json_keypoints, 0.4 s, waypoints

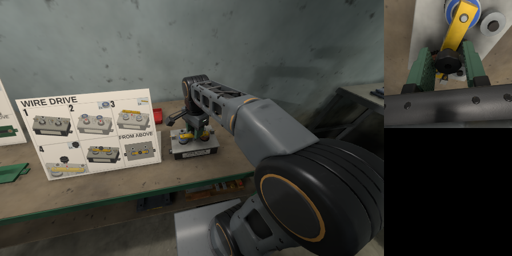R 384 66 114, 0 1 -100, 87 50 1, 39. Base. Camera 21 150 483, 71 -14 -69, -20 -98 0
{"arm": {"points": [383.5, 65.0, 233.8, 358.3, 51.1, 113.6, 409.4, 80.6, 113.9]}, "base": [0.0, 0.0, 0.000]}

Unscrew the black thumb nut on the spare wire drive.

{"arm": {"points": [383.5, 65.0, 233.6, 356.7, 77.2, 113.6, 411.1, 54.4, 113.6]}}
